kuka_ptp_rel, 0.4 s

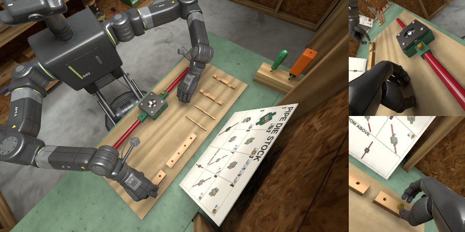R joints 103 21 -91 72 65 -58 44, 694 -52 70, 7 2 -100, 96 26 8, 19, tips 15 30 124, 24 64 125, 6 64 125, -10 40 66, -21 39 59. L joints 100 80 -92 109 118 -63 -53, 429 309 26, 0 0 -100, -26 96 0, 36, tips 15 -21 124, 21 -72 125, 4 -72 125, -13 -73 122, -28 -75 109. Torso joints 169. Base. Camera 797 75 742, -39 15 -91, 57 82 -10

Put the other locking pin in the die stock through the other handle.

R: PTP_REL {A1 -1.33, A2 0.09, A3 -0.25, A4 0.13, A5 -1.30, A6 0.93, A7 0.63}
R: GRIP(17.8)
R: SET_thumb({thumb_x 0.2, thumb_y 1.1, thumb_z -0.3})
R: SET_index({index_x 0.0, index_y -1.2, index_z 0.0})
R: SET_middle({middle_x -0.1, middle_y -2.1, middle_z -0.4})
R: SET_ring({ring_x 0.1, ring_y -0.1, ring_z -0.7})
R: SET_little({little_x -0.5, little_y 0.0, little_z -1.0})
L: GRIP(36.6)
